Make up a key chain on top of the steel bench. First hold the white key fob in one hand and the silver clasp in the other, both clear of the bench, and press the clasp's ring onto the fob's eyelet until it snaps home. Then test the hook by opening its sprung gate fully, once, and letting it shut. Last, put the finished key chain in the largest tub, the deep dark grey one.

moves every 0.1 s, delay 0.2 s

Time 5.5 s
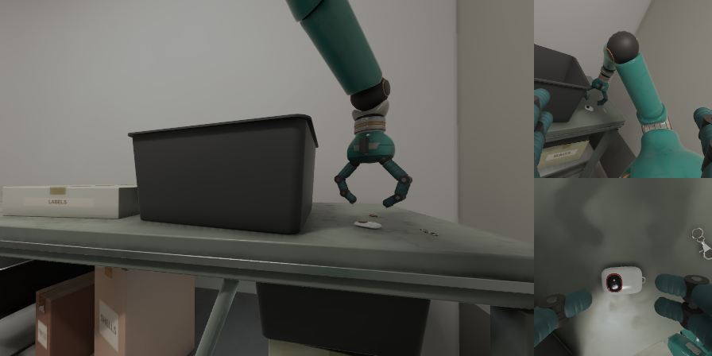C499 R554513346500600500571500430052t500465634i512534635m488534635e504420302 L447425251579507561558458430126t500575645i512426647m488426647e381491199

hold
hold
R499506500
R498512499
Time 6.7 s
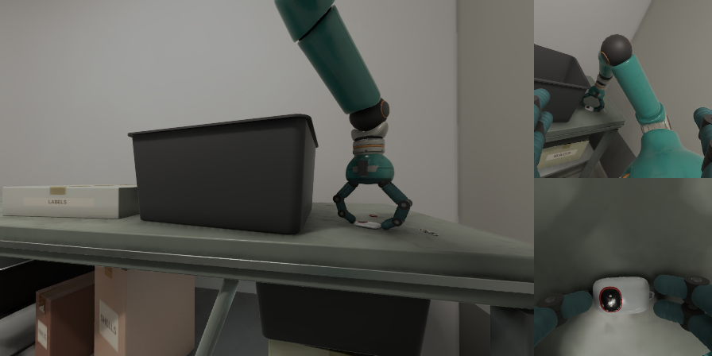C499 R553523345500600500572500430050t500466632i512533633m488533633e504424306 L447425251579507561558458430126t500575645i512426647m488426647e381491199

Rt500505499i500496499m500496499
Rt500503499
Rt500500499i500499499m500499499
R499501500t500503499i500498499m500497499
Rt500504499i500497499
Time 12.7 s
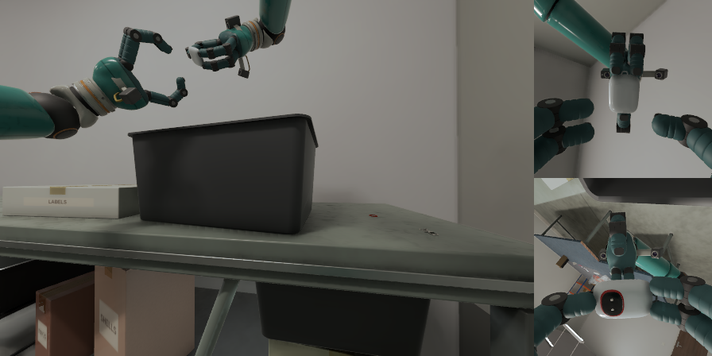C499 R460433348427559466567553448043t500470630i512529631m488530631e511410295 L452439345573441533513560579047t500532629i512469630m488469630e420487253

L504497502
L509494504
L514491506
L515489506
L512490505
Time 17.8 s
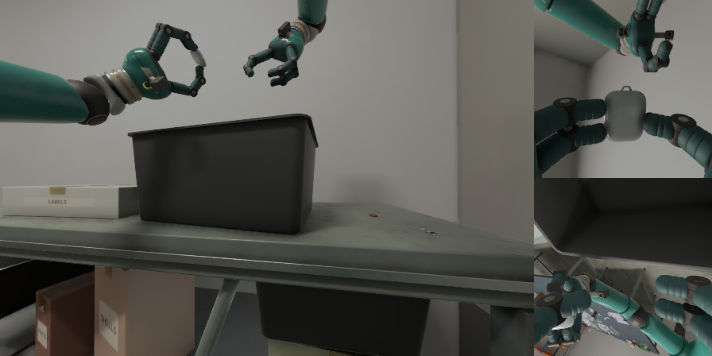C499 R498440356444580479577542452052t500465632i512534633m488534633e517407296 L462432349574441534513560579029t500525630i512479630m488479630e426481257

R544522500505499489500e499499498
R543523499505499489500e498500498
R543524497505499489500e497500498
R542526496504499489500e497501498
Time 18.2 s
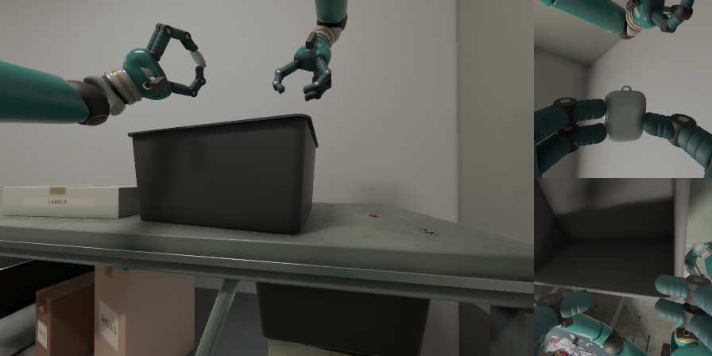C499 R518449356457589486583533455052t500465632i512534633m488534633e518406295 L462432349573441534513560579029t500525630i512479630m488479630e426481257

R541525495504499490500e496501499
R540527493504498490500e488508504
R540529491504497490500e485512506 Lt500488493
R538530489504497491500e484516509
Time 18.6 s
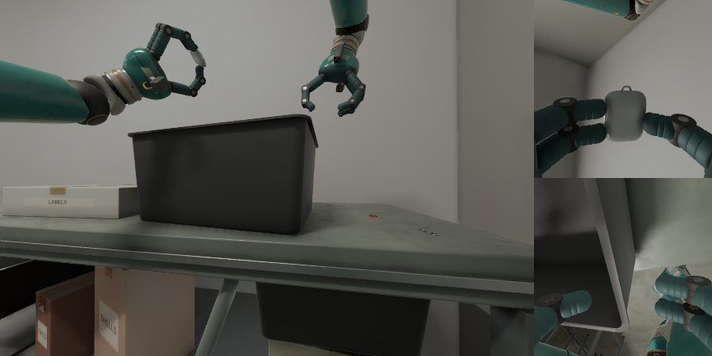C499 R536460354470595491588523459052t500465632i512534633m488534633e517406294 L462432349574441534513560579029t500525630i512479630m488479630e426481257

R537530488504497491500e483519512
R536531487503497491500e485519513
R535532485503496492500e492513510
R533534483503495493500
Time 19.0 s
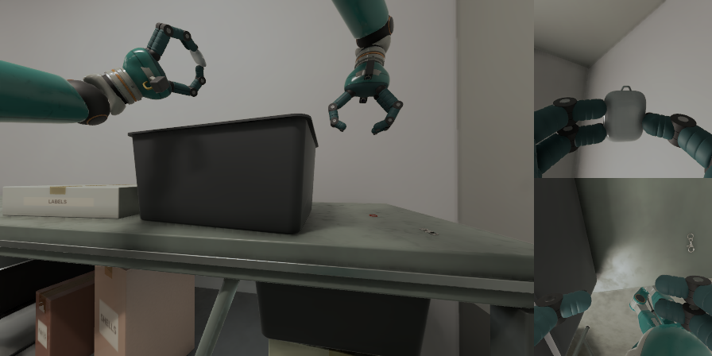C499 R553473349484599495592513464052t500465632i512534633m488534633e511412298 L462432349574441534513560579029t500525630i512479630m488479630e426481257

R532534481502495493500
R530534480502495493500
R528534480502495494500
R522528483502496495500
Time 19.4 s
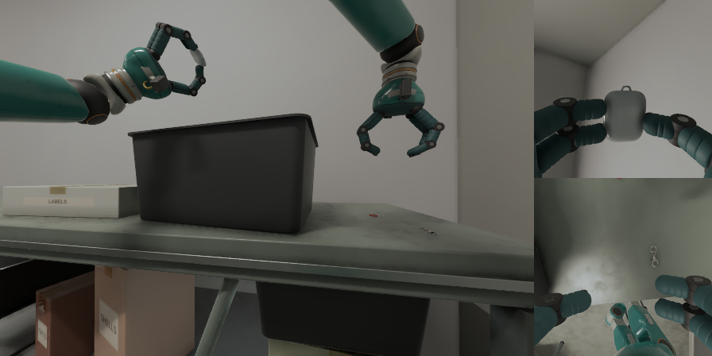C499 R567488341494600498595505471052t500465632i512534633m488534633e509416302 L462432349573441534513560579029t500525630i512479630m488479630e426481257

R516520487501497497500
R508510493
R502503498500500499500
hold
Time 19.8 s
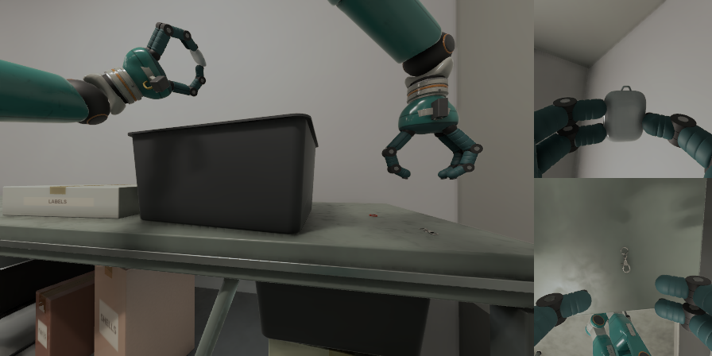C499 R576499335499600500597501476052t500465632i512534633m488534633e512416305 L462432349573441534513560579029t500525630i512479630m488479630e426481257

hold
R500511500t500504497i500495497m500495497
R500523501t500512497i500488497m500488497
R501533502i500488498m500488498
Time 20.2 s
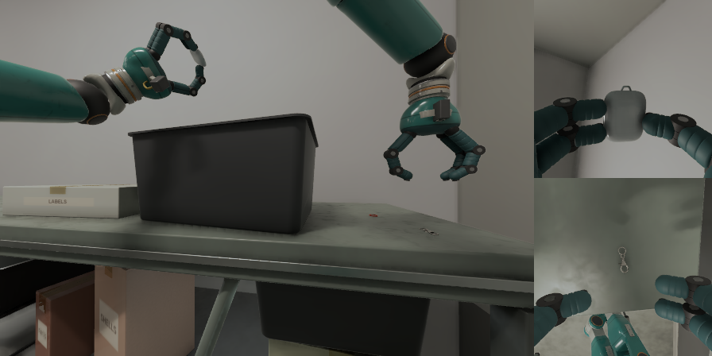C499 R576499335500600500597500476052t500465632i512534633m488534633e512416305 L462432349573441534513560579029t500525630i512479630m488479630e426481257

R501537503i500495500m500494499
R500533502i500501500m500500499
R500524501t500503499i500500499m500500499
R500512501t500501500i500497500m500497500
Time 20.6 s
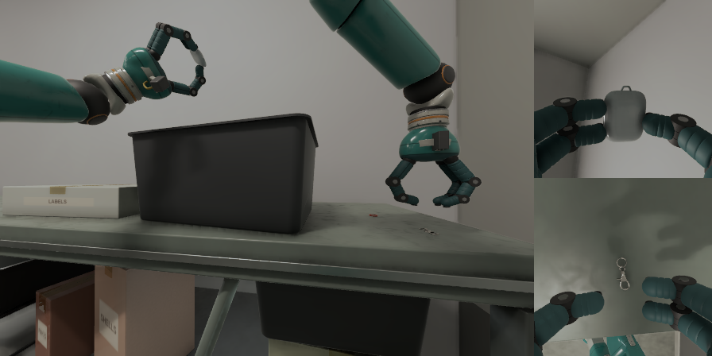C499 R576514335500600499597500476030t500476629i512524631m488523631e514420310 L462432349573441534513561579029t500525630i512479630m488479630e426481257

R500504500t500498500i500498500m500499500
R500500500t500501499i500497499m500497499
Rt500499500i500499500m500500501
R500501500t500502500i500498500m500498500
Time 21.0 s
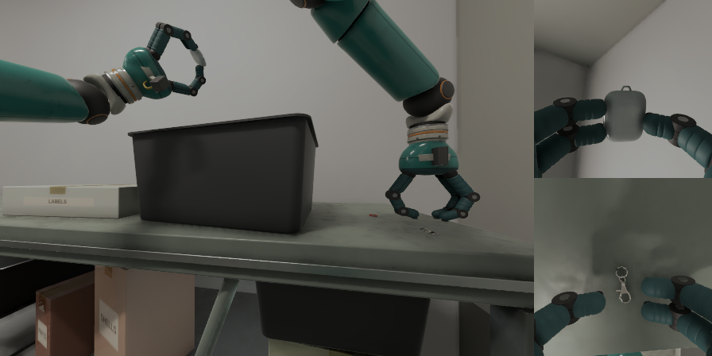C499 R576518336500600500597500476029t500477629i512522630m488522630e516422313 L462432349573441534513560579029t500525630i512479630m488479630e426481257

R498508496500498500500t500499501i500501501m500501501
R497515492500496500500t500502500i500499500m500498500
R498515491t500500501m500499500
R499510494
R499505497 Lt500487492i500507498m500507498
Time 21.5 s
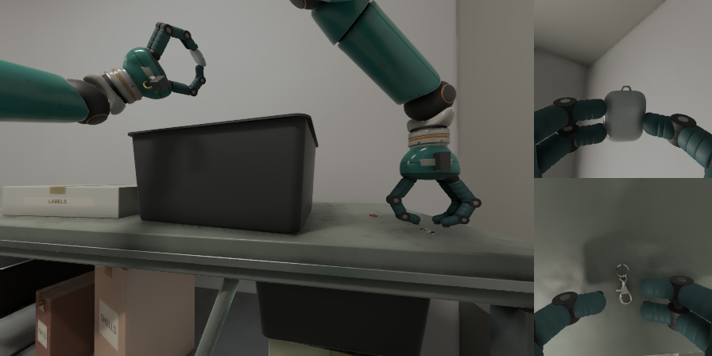C499 R575521334500600500598500479027t500478629i512521630m488521630e516422314 L462432349573441534513560579029t500525630i512479630m488479630e426481257

hold
hold
R500502499
R500503498t500500499
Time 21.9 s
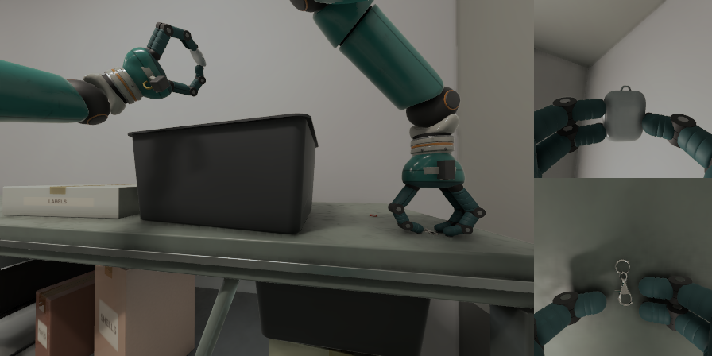C499 R575524332500600500598500480026t500478630i512521630m488521630e517423314 L462432349573441534513560579029t500524630i512478631m488479631e426481257

Rm500501500
Ri500501501m500501501
Rt500500501
hold
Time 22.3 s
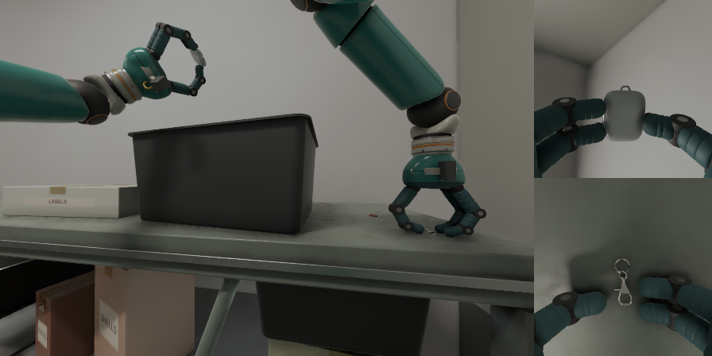C499 R575525332500600500598500480025t500478629i512520630m488520630e517423314 L462432349573441534513560579029t500524630i512478631m488478631e426481257

Rt500504501i500497501m500497501
Rt500505501i500496501m500496501
Ri500496500
Rt500503500i500495500m500495500
Rt500503500i500495500m500495500
hold
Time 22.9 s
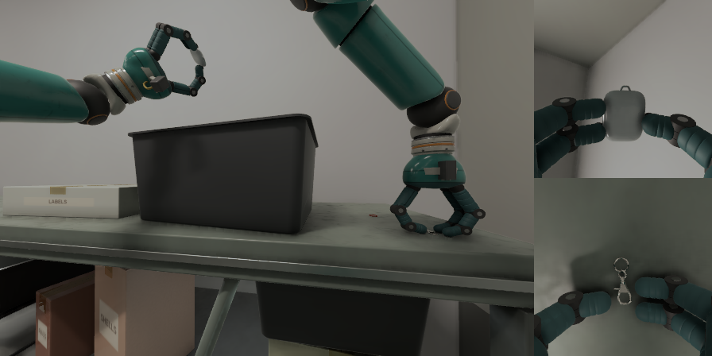C499 R575524332500600500598500480018t500482629i512517630m488517630e517423314 L462432349573441534513560579029t500524630i512478631m488478631e426481257

Rt500503501i500496501m500496501
Rt500503501i500496501m500496501
Rt500503501i500496501m500496501
Rt500504500i500495500m500495500
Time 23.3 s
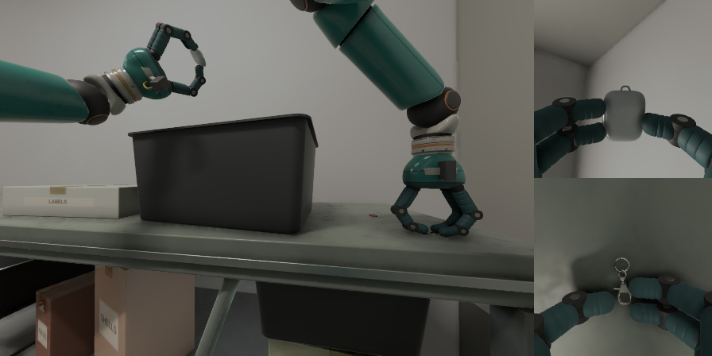C499 R575524332500600500598500480010t500485629i512512630m488512630e517423314 L462432349573441534513560579029t500524630i512478631m488478631e426481257

Rt500504500i500495500m500495500
Rt500499500i500499500m500500499
Rt500501499i500498499m500499499
Rt500502498i500498498
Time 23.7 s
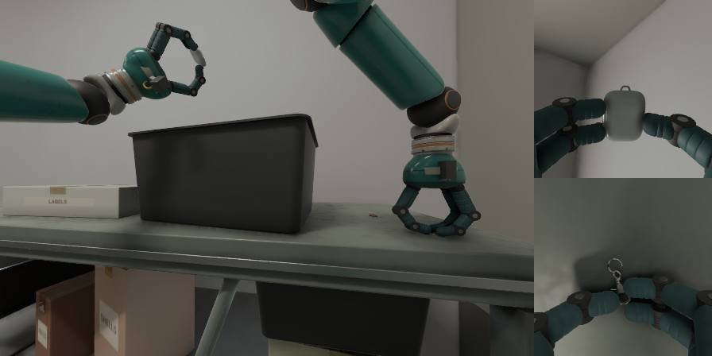C499 R575524332500600500598500480003t500488630i512508631m488508631e517423314 L462432349573441534513560579029t500524630i512478631m488478631e426481257

Rt500503499i500497499m500498499
hold
hold
R499499500
R499495500
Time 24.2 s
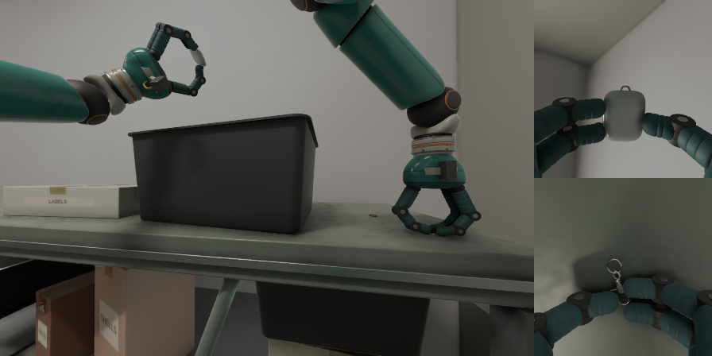C499 R575524332500600500598500480003t500488629i512508630m488508630e517423314 L462432349573441534513560579029t500524630i512478631m488478631e426481257

R500492500
R500490500t500503498m500497499
R500490500t500504498i500496498
R500491500m500496499
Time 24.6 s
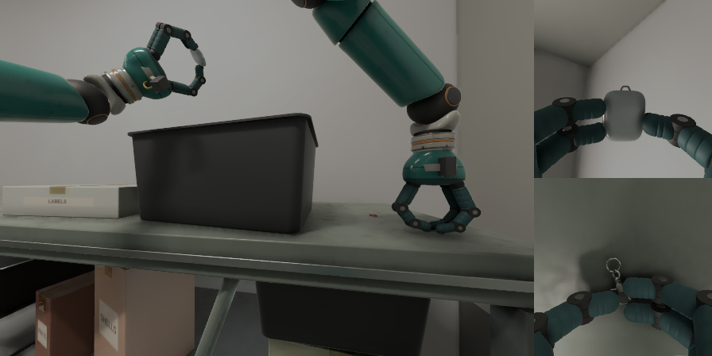C499 R575522332500600500598500479003t500488629i512508631m488508630e516422313 L462432349573441534513560579029t500524630i512478631m488478631e426481257

hold
hold
R500500500t500503498i500497498m500498498
hold
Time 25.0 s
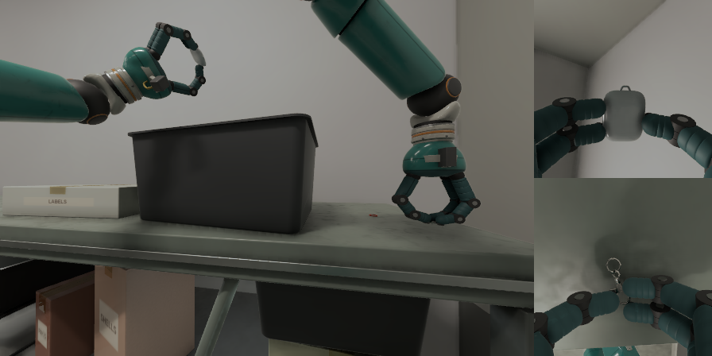C499 R575519332500600500598500479002t500488630i512508631m488507631e515421312 L462432349573441534513560579029t500524630i512478631m488478631e426481257

R499498501 L500500500500499500500
R497490506501504500500 L500497499503497502500
R495481511503510500500 L500494499507494504500
R492471516504514500500t500505498i500496498m500497499 L500490498511492505500
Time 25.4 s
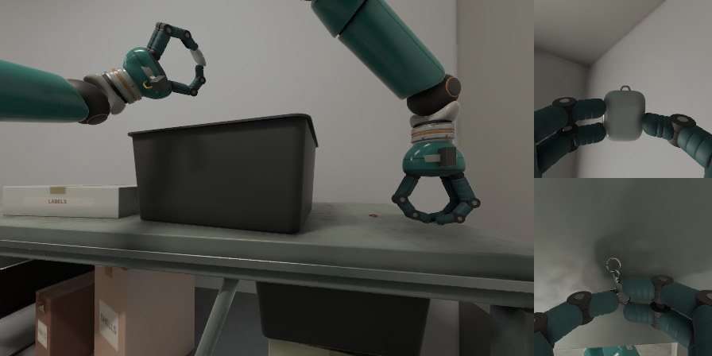C499 R575519332500600500598500479002t500488630i512508631m488507630e515421312 L462432349573441534512560579029t500524630i512478631m488478631e425482257

R489465518504517501500 L499490498513490506500
R488462520504518501500t500506497i500495497m500496498 L499491498514489506500
R488462520504519502500 L499493499514488506500
R487463520505519502500 L500495500517486508500
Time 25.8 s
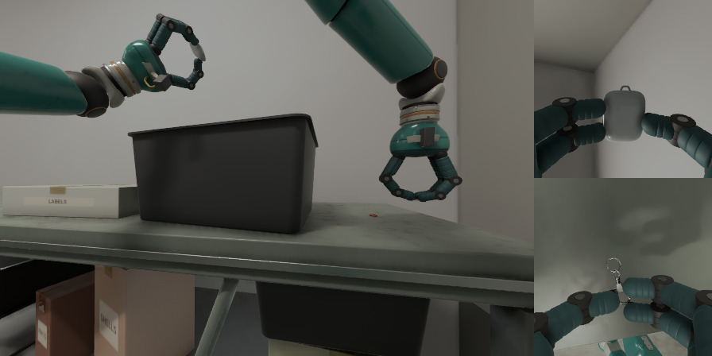C499 R572507338500600505592502461002t500488630i512508631m488508631e509420307 L462428349574441534499549587029t500524630i512478631m488478631e425480257

R486463520505518502500 L501498500521483510500
R484463520504518502500 L501500499523482511500
R483464519504518503500 L499501500523481511500
R482464519505519503500 L499500500523481511500
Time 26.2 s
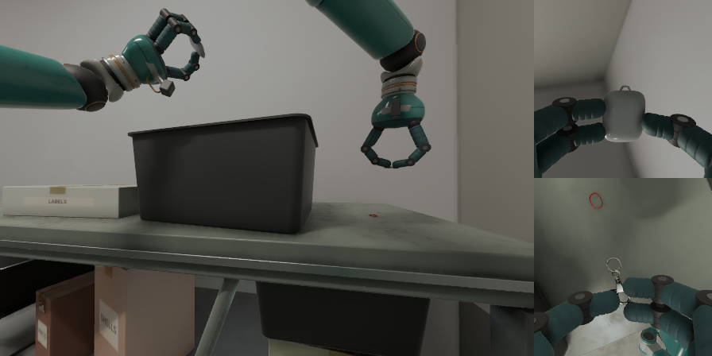C499 R566491347500599512578507438002t500489630i512508631m488508631e503420302 L462426348573441534475523594029t500524630i512478631m488478631e426480257

R481464518505519504500 L500500500523481511500
R480465517504518504500 L500500500523481511500
R479466517504518504500 L500500500523481511500
R477466517505518504500 L500500500523482511500
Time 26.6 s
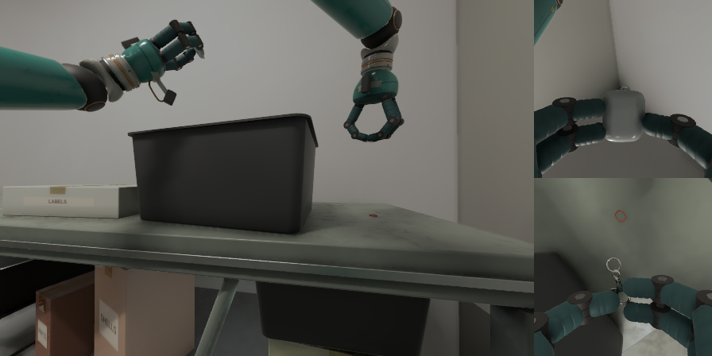C499 R559475355501598519557515419002t500489630i512508631m488508631e499421299 L462426348573441534449485585029t500524630i512478631m488478631e426481257

R476466517505518505500 L500500500523482511500
R474468516505518505500 L500500500523481511500
R473469515505518505500 L500501500523481511500
R471470514505518506500 L500500500523481511500
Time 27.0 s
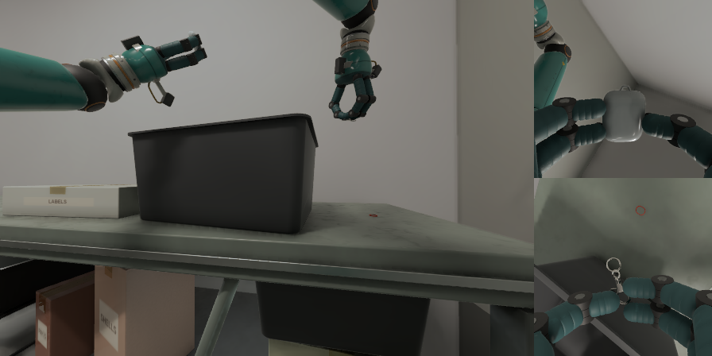C499 R549460363501597525533524408002t500489630i512508631m488508631e497422297 L462426348574441534434451557029t500524630i512478631m488478631e428482257

R469471513505518506500 L500499500523481511500
R468472512504518506500 L501500500523482511500
R466474511504517507500 L500500500523482511500
R465476510505517507500 L500500500523481511500
